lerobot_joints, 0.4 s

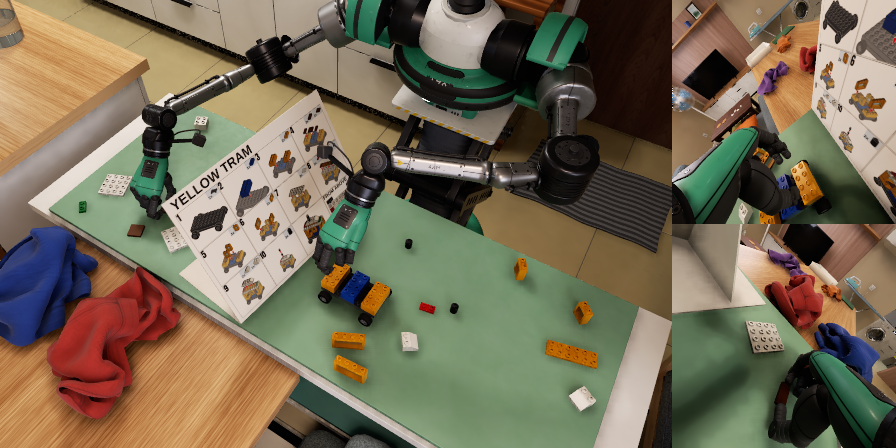R joints 43 49 -16 66 65 -63 -26, 609 -458 8, 0 0 -100, 96 27 0, 16, tips 17 24 107, 17 68 108, 6 44 74, -10 40 66, -21 39 60. L joints 97 26 -89 94 54 -75 70, 582 3 127, 0 -1 -100, -100 6 0, 39, tips 15 -20 125, 24 -74 126, 6 -74 126, -10 -40 66, -21 -39 59. Torso joints 217. Base. Camera 1113 334 1017, -53 -33 -78, -53 85 0
{"right_j1.pos": 43.3, "right_j2.pos": 48.9, "right_j3.pos": -16.5, "right_j4.pos": 66.5, "right_j5.pos": 65.2, "right_j6.pos": -62.7, "right_j7.pos": -26.1, "right_grip.pos": 17, "right_thumb_x.pos": 17.2, "right_thumb_y.pos": 24.4, "right_thumb_z.pos": 106.5, "right_index_x.pos": 17.4, "right_index_y.pos": 67.6, "right_index_z.pos": 107.8, "right_middle_x.pos": 6.0, "right_middle_y.pos": 43.5, "right_middle_z.pos": 74.3, "right_ring_x.pos": -10.0, "right_ring_y.pos": 40.1, "right_ring_z.pos": 66.5, "right_little_x.pos": -21.0, "right_little_y.pos": 39.0, "right_little_z.pos": 59.5, "left_j1.pos": 96.9, "left_j2.pos": 25.6, "left_j3.pos": -89.2, "left_j4.pos": 94.4, "left_j5.pos": 53.5, "left_j6.pos": -75.1, "left_j7.pos": 70.2, "left_grip.pos": 41, "left_thumb_x.pos": 14.9, "left_thumb_y.pos": -19.5, "left_thumb_z.pos": 124.7, "left_index_x.pos": 24.0, "left_index_y.pos": -73.8, "left_index_z.pos": 125.6, "left_middle_x.pos": 6.1, "left_middle_y.pos": -73.9, "left_middle_z.pos": 125.5, "left_ring_x.pos": -9.7, "left_ring_y.pos": -40.2, "left_ring_z.pos": 65.8, "left_little_x.pos": -21.5, "left_little_y.pos": -39.4, "left_little_z.pos": 59.5, "t1.pos": 216.5, "forward.pos": 0.0, "left.pos": 0.0, "turn_left.pos": 0.0}

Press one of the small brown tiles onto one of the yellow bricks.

{"right_j1.pos": 44.1, "right_j2.pos": 49.7, "right_j3.pos": -16.2, "right_j4.pos": 67.8, "right_j5.pos": 65.3, "right_j6.pos": -64.4, "right_j7.pos": -25.0, "right_grip.pos": 1, "right_thumb_x.pos": 17.3, "right_thumb_y.pos": 32.0, "right_thumb_z.pos": 103.4, "right_index_x.pos": 19.1, "right_index_y.pos": 58.3, "right_index_z.pos": 103.7, "right_middle_x.pos": 6.0, "right_middle_y.pos": 43.5, "right_middle_z.pos": 70.2, "right_ring_x.pos": -9.9, "right_ring_y.pos": 40.1, "right_ring_z.pos": 62.5, "right_little_x.pos": -20.0, "right_little_y.pos": 39.0, "right_little_z.pos": 56.1, "left_j1.pos": 96.9, "left_j2.pos": 25.6, "left_j3.pos": -89.2, "left_j4.pos": 94.4, "left_j5.pos": 53.5, "left_j6.pos": -75.1, "left_j7.pos": 70.2, "left_grip.pos": 41, "left_thumb_x.pos": 15.0, "left_thumb_y.pos": -20.2, "left_thumb_z.pos": 123.9, "left_index_x.pos": 24.2, "left_index_y.pos": -74.2, "left_index_z.pos": 125.1, "left_middle_x.pos": 6.1, "left_middle_y.pos": -74.1, "left_middle_z.pos": 124.9, "left_ring_x.pos": -9.7, "left_ring_y.pos": -40.2, "left_ring_z.pos": 65.9, "left_little_x.pos": -21.3, "left_little_y.pos": -39.4, "left_little_z.pos": 59.6, "t1.pos": 216.5, "forward.pos": 0.0, "left.pos": 0.1, "turn_left.pos": 0.0}
